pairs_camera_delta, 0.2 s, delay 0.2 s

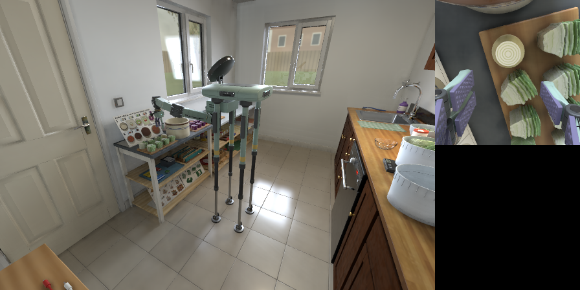R -542 -179 1721, 0 91 41, 73 28 -62, 74. Base. Camera 1467, -1 -91 -41

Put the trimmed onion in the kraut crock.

position x=-2 y=+27 z=+8 | base forward=+0 left=+0 turn_left=+0.0
